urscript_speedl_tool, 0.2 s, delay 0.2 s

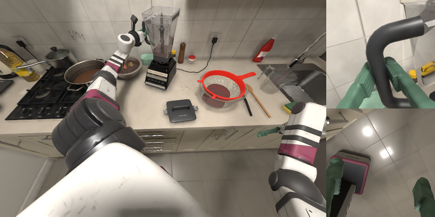R 504 492 158, 0 100 0, 73 0 -68, 100. L -109 271 765, 39 6 92, 92 -12 -38, 10. Camera 582, 0 82 57, 100 0 0

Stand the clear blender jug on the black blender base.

speedl(in_tool([0.000, 0.000, 0.000, 0.00, 0.00, 0.00]), a=5) # right
rq_move(0) # right
speedl(in_tool([-0.040, -0.006, 0.003, 0.00, 0.00, 0.00]), a=5) # left
rq_move(252) # left
